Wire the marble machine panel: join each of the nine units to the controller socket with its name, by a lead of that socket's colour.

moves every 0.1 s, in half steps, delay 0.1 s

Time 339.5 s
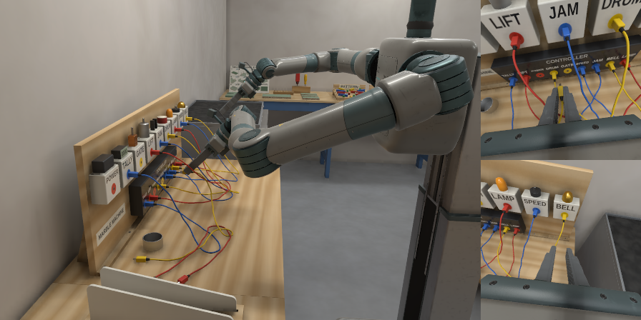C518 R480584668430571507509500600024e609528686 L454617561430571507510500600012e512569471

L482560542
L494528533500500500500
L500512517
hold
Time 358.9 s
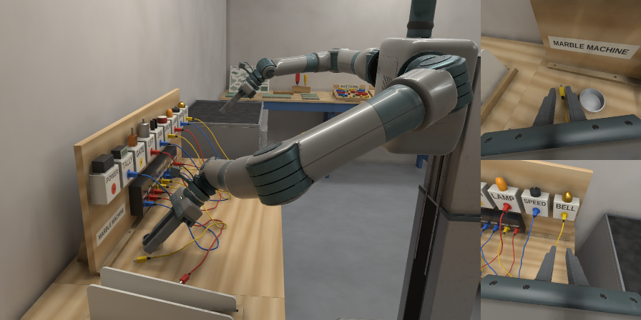C518 R480584668430571507509500600024e609528686 L439637472433571477467500594024e519562414

L487544494500498500500
L487542494
L491528495
L497516497500500500500
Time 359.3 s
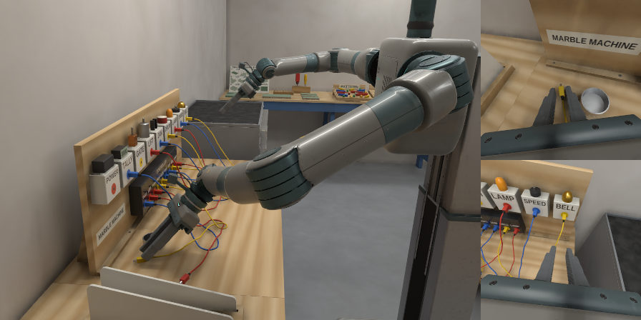C518 R480584668430571507509500600024e609528686 L437643471434571476466500594024e519565416

hold
hold
hold
L501502497500500500476
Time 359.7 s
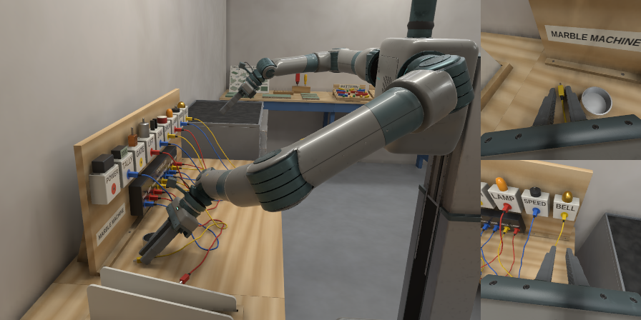C518 R480584668430571507509500600024e609528686 L437645471434571476466500594024e519566417

hold
hold
hold
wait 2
L511480496
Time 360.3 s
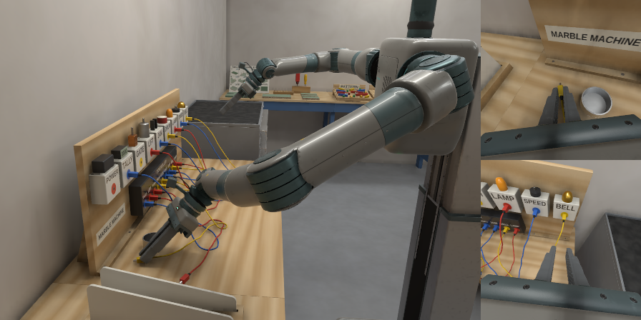C518 R480584668430571507509500600024e609528686 L437645471433571476466500594012e519566417

L524454495e500474478
L536416494500504500500e500452461
L545388495500508500500e501436450
L549372493500512500500e507430441
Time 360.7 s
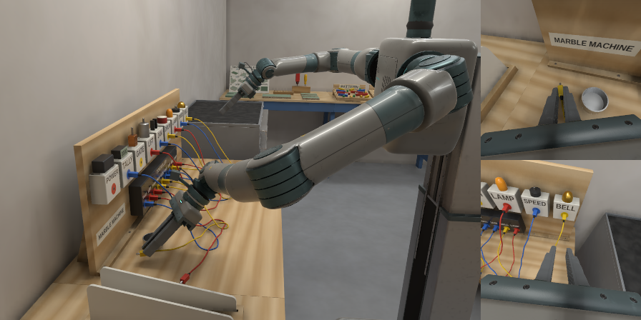C518 R480584668430571507509500600024e609528686 L440637471433571477467500594012e519563414

L547362494500516500500e510426440
L547360494500518500500e513424441
L545358495500518500500e514422445
L545358504500520500500e514424454
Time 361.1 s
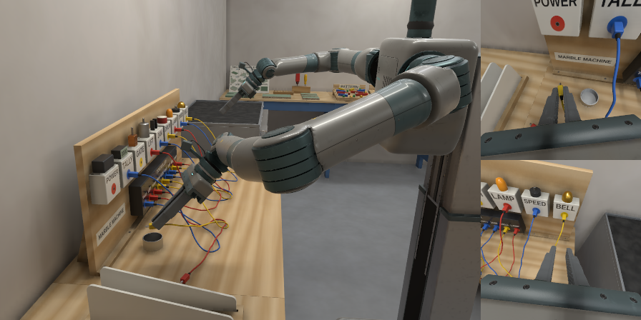C518 R480584668430571507509500600024e609528686 L447616470431570483475500597012e521552405

L544362519500522500500e508424467
L543384554500524500500
L539410590500524500500
L529444620499522498500
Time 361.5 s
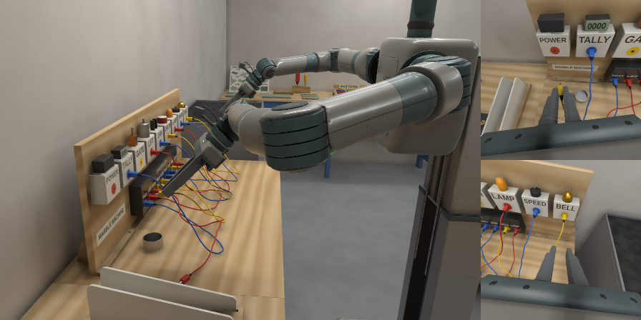C518 R480584668430571507509500600024e609528686 L454596475430570491487500599012e523540398

L521472638500522500500e445492593
L513488646500520500500e443498605
L505498647500520500500e447504610
L480502633500520500500e456506604
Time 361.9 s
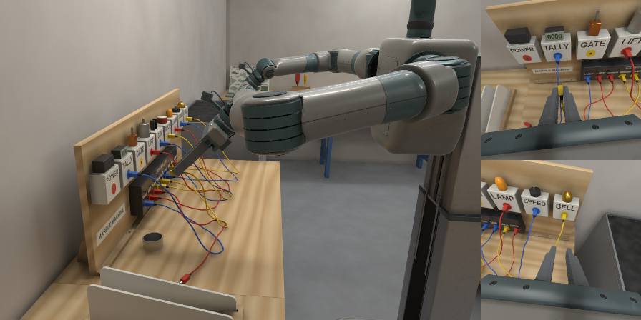C518 R480584668430571507509500600024e609528686 L457591496429571499499500600012e515537410

L453508614500518500500e465504590
L437510579503514501500
L439508546
L458504519503504501500
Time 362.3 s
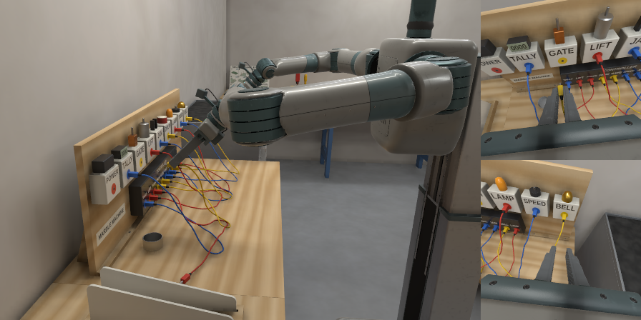C518 R480584668430571507509500600024e609528686 L450592514430571505508500600012e508538425

L478500505
hold
hold
hold
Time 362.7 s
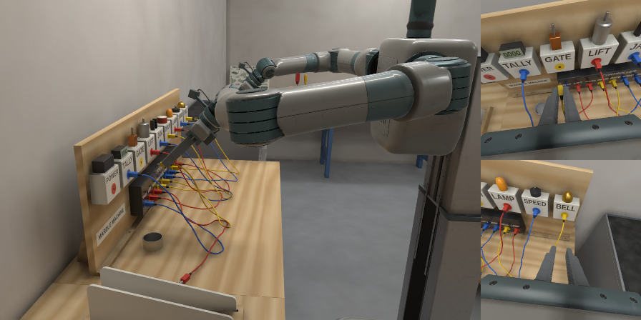C518 R480584668430571507509500600024e609528686 L446593516430571507509500600012e508538428

hold
L482498503
L463496509
L444496510
L437496510
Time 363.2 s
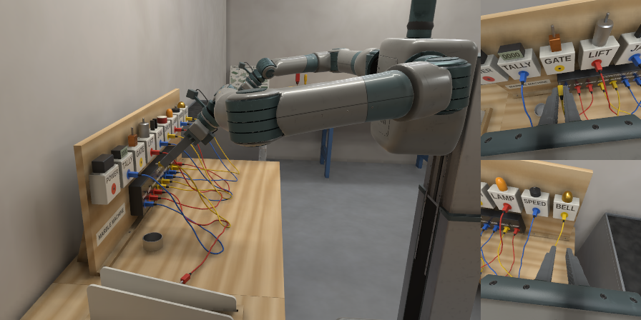C518 R480584668430571507509500600024e609528686 L444593516430571506509500600012e507538429

L442496506e493492525
L450498503
L458498502
L464498502
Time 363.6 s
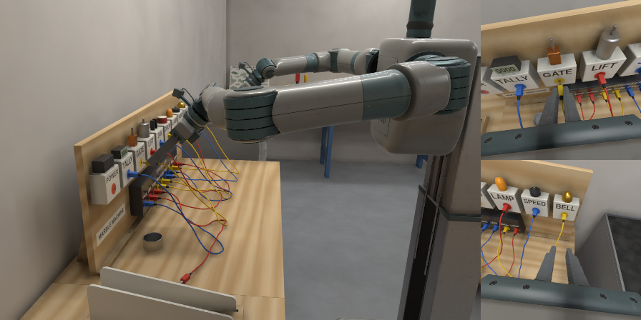C518 R480584668430571507509500600024e609528686 L434593518430571506509500600012e506538432

L468498500
L474500500
hold
hold
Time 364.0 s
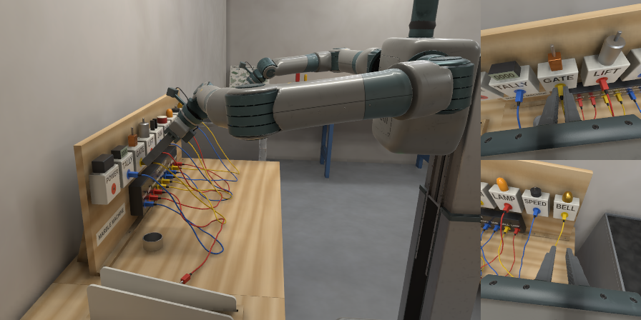C518 R480584667430571507509500600024e609528686 L431593518431572506509500600012e506537434

hold
L495498498
L505498496
L507498497
hold
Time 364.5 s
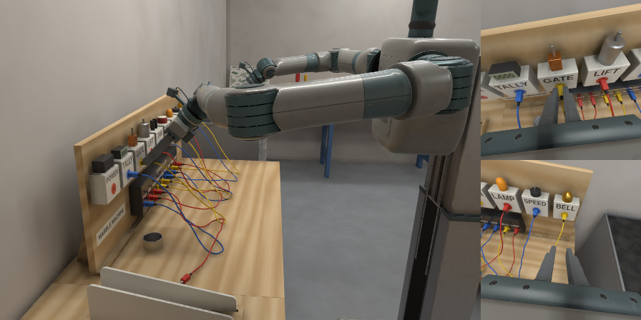C518 R480584668430571507509500600024e609528686 L431593518431572506509500600012e506537434

hold
hold
hold
hold
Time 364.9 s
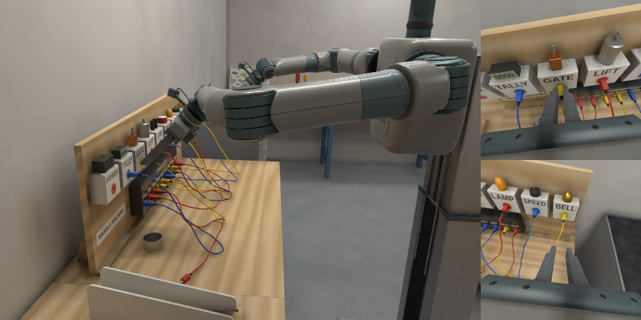C518 R480584668430571507509500600024e609528686 L431593518430571506509500600012e506538433

L506498498500500500512
hold
hold
hold
